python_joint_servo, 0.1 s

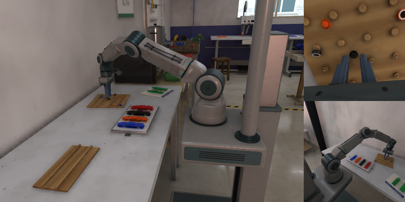R joints 11 61 -36 62 34 67 -44, 648 -307 41, 0 0 -100, 3 100 0, 20. Torso joints 486. Base. Camera 127 945 499, 18 -92 -36, -98 -18 -3
arm.servo_j([0.185, 1.067, -0.630, 1.078, 0.596, 1.166, -0.760])
arm.gripper.move(0.020)
torso.move(0.486)
base.move(0.000, 0.000, 0.000)

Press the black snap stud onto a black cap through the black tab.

arm.servo_j([0.189, 1.085, -0.620, 1.084, 0.602, 1.139, -0.763])
